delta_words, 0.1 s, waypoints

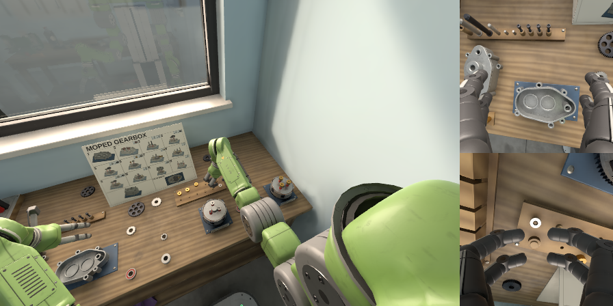R -61 727 514, -9 99 10, -74 0 -67, 27, tips 18 -21 131, 18 22 131, -18 21 131, -18 -21 131. L -553 608 196, -29 91 30, 89 15 43, 126, tips 18 74 147, 18 -74 147, -18 -74 147, -18 74 147. Base. Camera 773, 0 72 70, 100 0 0

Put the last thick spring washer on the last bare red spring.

R right 1 down 24 cw 1 open 1t500499500i500501500m500500500r500500500 L right 0 B500500500
